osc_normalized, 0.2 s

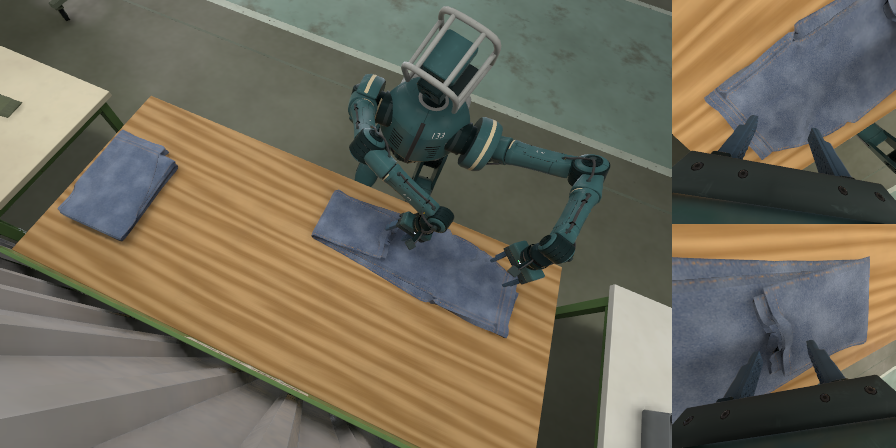R 425 65 97, 1 -40 -92, 0 -92 40, 62. L 450 398 181, 9 -11 -99, -77 -64 0, 70. Base. Camera 909 -45 1112, -38 -8 -92, -39 92 8

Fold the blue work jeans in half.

[-0.004, -0.010, 0.070, 0.126, -0.017, 0.002, -0.12, 0.000, 0.000, 0.000, 0.000, 0.000, 0.000, -0.28, 0.000, 0.000, 0.000]
